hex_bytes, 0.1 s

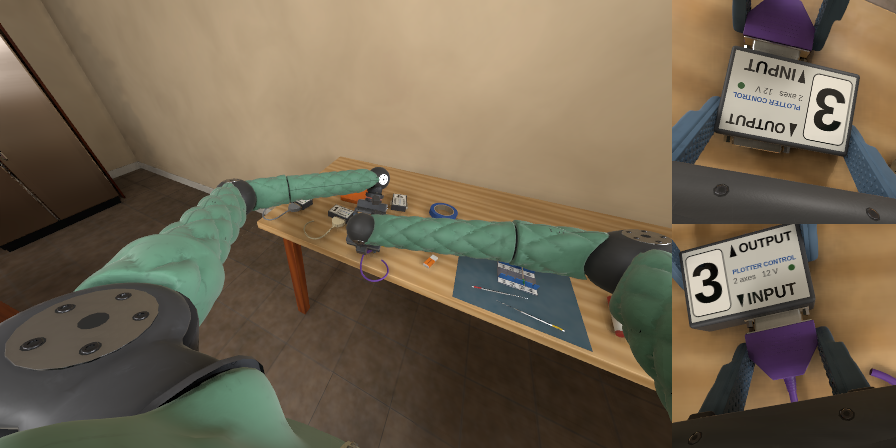R 108 593 574, 18 86 48, 94 0 -34, 54. L 121 593 659, -18 86 -48, -94 0 35, 100. Camera 610, 0 64 77, 100 0 0

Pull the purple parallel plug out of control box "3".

7E87FF7F180080080099A8008008008008008002FD
